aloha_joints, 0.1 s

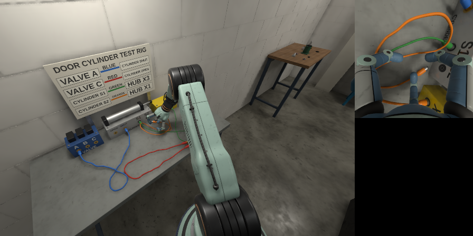R joints 40 51 82 -133 -49 125, 528 -302 31, 37 33 -87, 90 -37 25, 50, tips 0 -33 134, 29 17 134, -29 16 134. Torso joints 305. Base. Camera 19 143 704, 44 -59 -68, -80 -59 0
[0.706, 0.886, 1.434, -2.323, -0.850, 2.178, 0.35, 0.000, -0.033, 0.134, 0.029, 0.017, 0.134, -0.029, 0.016, 0.134, 0.305, 0.000, 0.000, 0.000]

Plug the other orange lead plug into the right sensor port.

[0.708, 0.857, 1.445, -2.331, -0.859, 2.200, 0.30, 0.000, -0.028, 0.132, 0.024, 0.014, 0.132, -0.024, 0.013, 0.132, 0.305, 0.000, 0.000, 0.000]
